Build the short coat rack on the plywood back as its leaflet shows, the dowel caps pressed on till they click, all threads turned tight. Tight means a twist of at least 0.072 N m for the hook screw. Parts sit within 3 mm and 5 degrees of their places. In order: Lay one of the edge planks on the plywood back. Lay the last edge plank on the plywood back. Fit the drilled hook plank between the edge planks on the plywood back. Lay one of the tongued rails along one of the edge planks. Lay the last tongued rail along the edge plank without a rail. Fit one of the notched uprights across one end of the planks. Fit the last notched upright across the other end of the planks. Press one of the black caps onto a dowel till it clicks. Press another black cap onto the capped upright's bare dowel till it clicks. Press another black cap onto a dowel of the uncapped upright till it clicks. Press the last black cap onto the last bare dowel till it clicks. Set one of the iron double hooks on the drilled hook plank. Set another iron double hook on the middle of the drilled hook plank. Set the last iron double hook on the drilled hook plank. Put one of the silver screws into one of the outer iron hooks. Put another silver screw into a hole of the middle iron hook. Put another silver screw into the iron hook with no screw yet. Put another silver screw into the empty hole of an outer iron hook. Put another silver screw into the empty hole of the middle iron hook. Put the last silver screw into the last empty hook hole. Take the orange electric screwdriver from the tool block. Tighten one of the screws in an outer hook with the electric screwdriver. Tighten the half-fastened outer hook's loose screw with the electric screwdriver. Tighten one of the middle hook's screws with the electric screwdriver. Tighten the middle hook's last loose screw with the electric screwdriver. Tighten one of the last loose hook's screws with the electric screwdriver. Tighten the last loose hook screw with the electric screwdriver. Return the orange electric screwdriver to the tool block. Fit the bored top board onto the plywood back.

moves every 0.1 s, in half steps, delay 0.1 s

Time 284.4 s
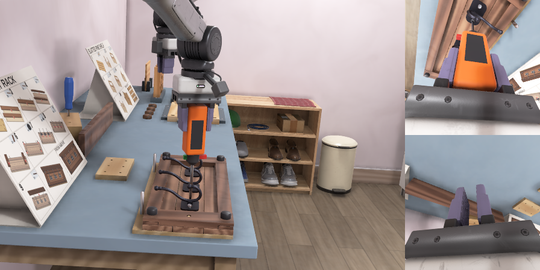C514 R475562681500600500564500423015e502475746 L502569521500600500404500471042e469474464

hold
hold
hold
hold
hold
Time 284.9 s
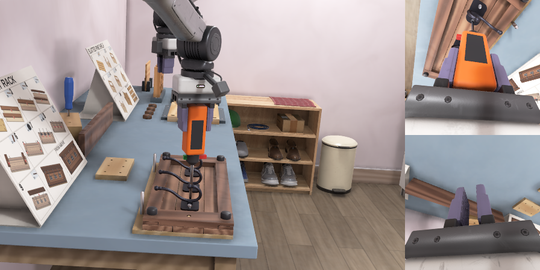C514 R475562681500600500564500423015e502475746 L502569521500600500405500469042e469474464

hold
L500504500500500500500
L500500500500496500500
L500492500
L500484500
L510472501
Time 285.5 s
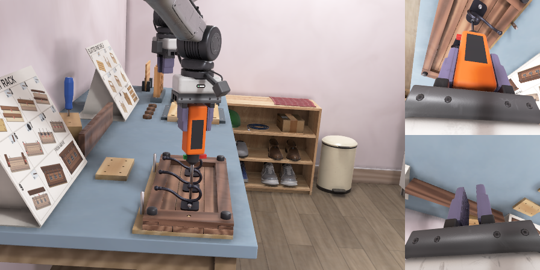C514 R475562681500600500564500423015e502475746 L502568521500600500405500468042e469474464

L523470498500502500500
L538482495500504500500
L546494489501506498500
L533498470
L510498454500502500500
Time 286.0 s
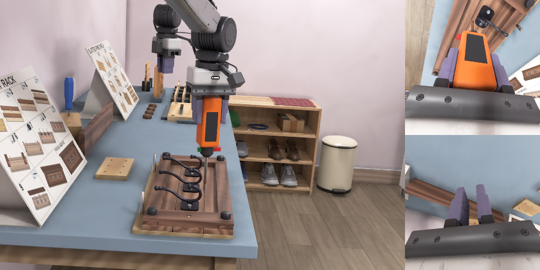C514 R475562681500600500564500423015e502475746 L511564519500600501404501471042e472472463

L482500459
L461502475
L455506488
L464510496
L482508500
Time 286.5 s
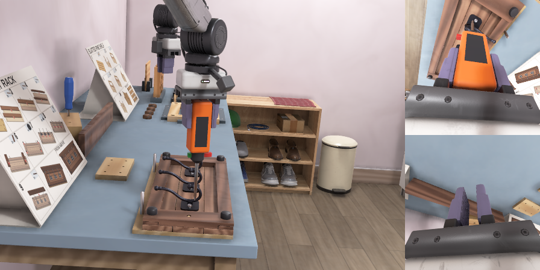C514 R475562681500600500564500423015e502475746 L504565511500600501404501472042e471464460

L494502500
hold
hold
L498502499
L500506497
L500508497
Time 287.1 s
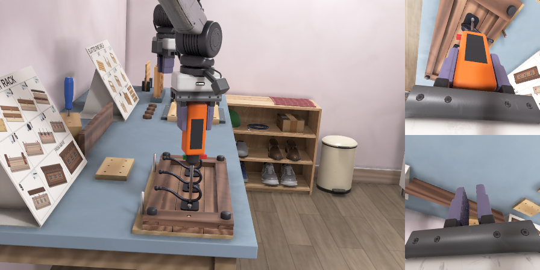C514 R475562681500600500564500423015e502475746 L502566512500600501404500472042e470464460

L500508500
L500506500
L500506500
L500508500
hold
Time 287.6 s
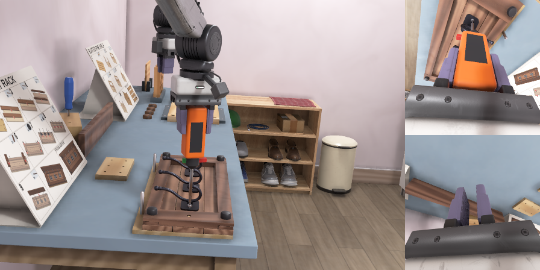C514 R475562681500600500564500423015e502475746 L502568511500600501404500471042e470465461

hold
hold
hold
L500508500
hold
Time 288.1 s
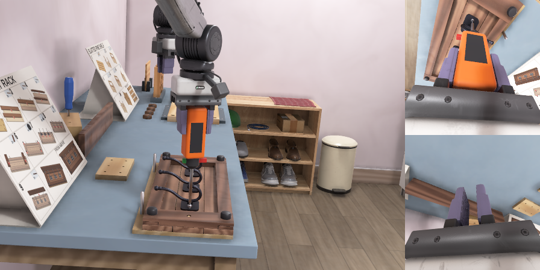C514 R475562681500600500564500423015e502475746 L502568511500600501404500471042e470465461

L500508500
hold
hold
L500508500
hold
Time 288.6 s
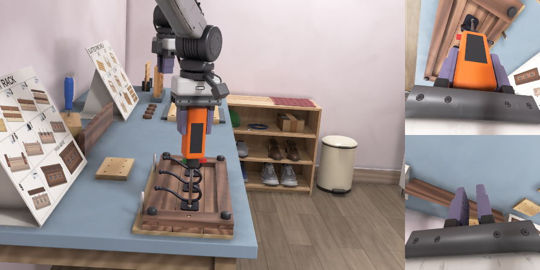C514 R475562681500600500564500423015e502475746 L502568511500600501404500471042e470466461

hold
L500508500
hold
L500510500
hold
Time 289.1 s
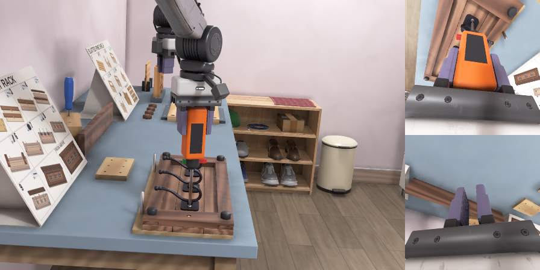C514 R475562681500600500564500423015e502475746 L502568511500600501404500471042e470466461

hold
hold
hold
hold
hold
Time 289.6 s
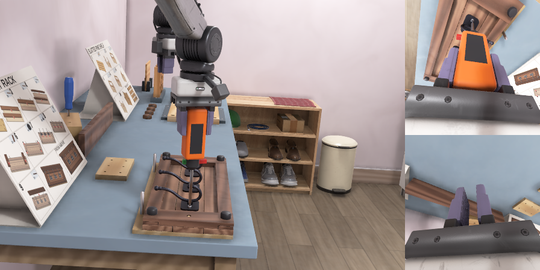C514 R475562681500600500564500423015e502475746 L502568511500600501404500471042e470466461

hold
L499508502
hold
L500510500
hold
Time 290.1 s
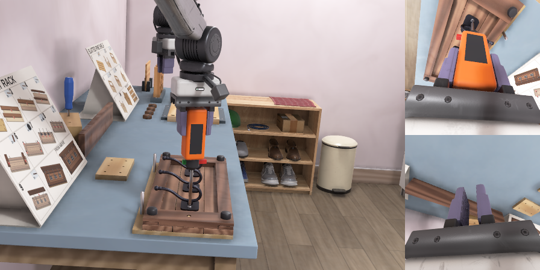C514 R475562681500600500564500423015e502475746 L502569511500600501404500471042e470466461

hold
hold
hold
hold
hold
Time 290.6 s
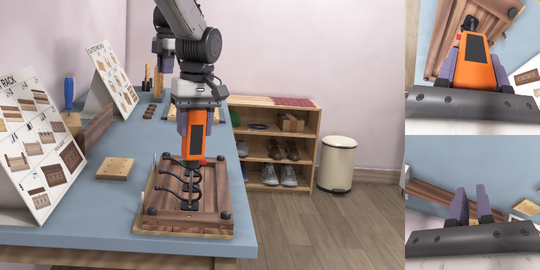C514 R475562681500600500564500423015e502475746 L502569511500600501404500471042e470466461

hold
hold
hold
hold
hold
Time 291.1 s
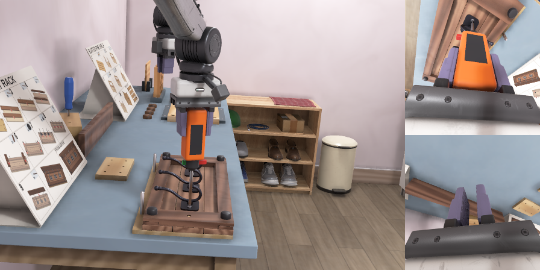C514 R475562681500600500564500423015e502475746 L502569511500600501405501470042e470466461

hold
hold
hold
hold
L500504500498500499500
L500500500498496499500
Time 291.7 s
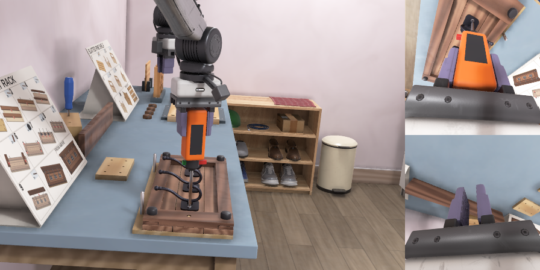C514 R475562681500600500564500423015e502475746 L502569511500600501405500470042e470466461

L500492500
L498484499499498502500
L487468500499500502500
L469462503500502500500
L430468506500506500500
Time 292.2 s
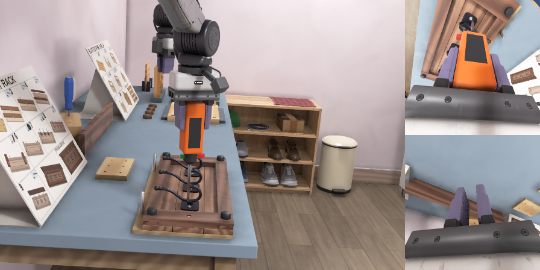C514 R475562681500600500564500423015e502475746 L500564511500600500405500468042e471463460

L394474508500508500500
L377478509
L379482513
L399486549
L420488586
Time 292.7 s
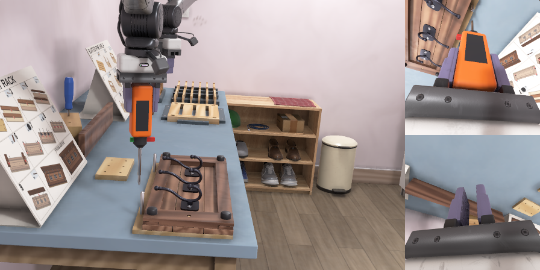C514 R475562681500600500564500423015e502475746 L471558515501600500404501472042e467453458

L434492609
L440492612e431600544
L443492614e427604556
L443492614e428602567
L445492616e426596579
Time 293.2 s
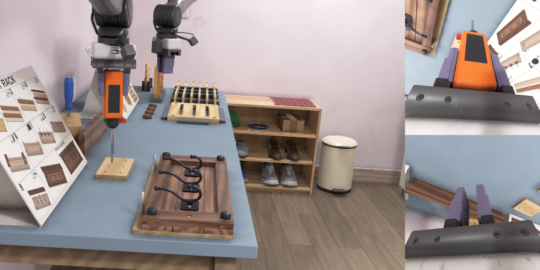C514 R475562681500600500564500423015e502475746 L453556545501600500404500472042e451477467

L442492613e424586590
L442492613e426576597
L442492613e429566603
L443492614e433556608
L443490614e437544612
